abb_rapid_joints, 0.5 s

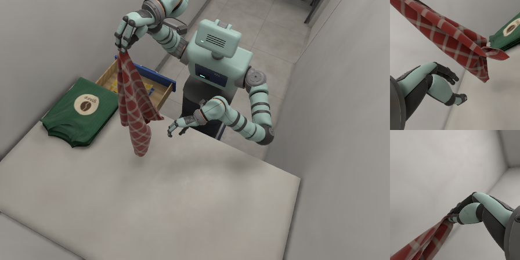R joints 158 44 -76 49 81 -95 73, 606 -139 1481, 74 -20 -64, 62 -16 77, 0, tips 12 38 105, 18 41 105, 4 37 104. L joints 95 48 -37 106 86 -83 51, 586 10 1090, 38 -21 -90, -61 67 -42, 35, tips 13 -16 104, 18 -63 105, 3 -63 105. Torso joints 134. Base. Camera 937 171 1898, -44 -11 -89, -42 90 10
T_ROB_R: MoveAbsJ [158.0,43.6,-76.2,48.7,81.5,-95.2,73.2], vmax, fine, tool0;
T_ROB_R: g_MoveTo 0.0;
T_ROB_R: Set_thumb [12.2,37.8,104.6];
T_ROB_R: Set_index [18.4,41.3,105.3];
T_ROB_R: Set_middle [3.8,37.4,104.3];
T_ROB_L: MoveAbsJ [95.2,48.4,-37.4,106.2,85.7,-83.0,51.0], vmax, fine, tool0;
T_ROB_L: g_MoveTo 34.6;
T_ROB_L: Set_thumb [12.5,-15.8,104.2];
T_ROB_L: Set_index [17.6,-62.8,105.3];
T_ROB_L: Set_middle [3.4,-63.2,104.8];
Set_torso [133.8];
Set_base [0.0,0.0,0.0];

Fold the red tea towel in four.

T_ROB_R: MoveAbsJ [158.1,43.3,-76.7,49.0,80.8,-96.3,76.0], vmax, fine, tool0;
T_ROB_R: g_MoveTo 0.3;
T_ROB_R: Set_thumb [18.4,75.1,80.3];
T_ROB_R: Set_index [14.4,16.2,89.8];
T_ROB_R: Set_middle [4.5,26.7,97.5];
T_ROB_L: MoveAbsJ [94.1,48.8,-36.5,105.7,87.1,-81.9,53.2], vmax, fine, tool0;
T_ROB_L: g_MoveTo 34.8;
T_ROB_L: Set_thumb [12.4,-15.2,104.8];
T_ROB_L: Set_index [17.6,-63.3,105.1];
T_ROB_L: Set_middle [3.4,-63.1,104.9];
Set_base [0.0,0.1,0.0];
